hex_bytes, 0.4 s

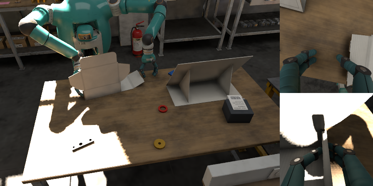R -339 869 987, 18 66 -73, -95 -8 -31, 5, tips 0 -16 144, 12 6 147, -12 6 147. L 57 873 1184, 5 98 -20, -93 -2 -36, 51, tips 0 35 145, 12 -33 147, -12 -34 146. Base. Camera 902, 0 66 75, 100 0 0

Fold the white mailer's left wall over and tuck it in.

800800800800800800FFF8008008008008008008008008007FF9C87F75607FF77097880080280C800800800800800800800800800
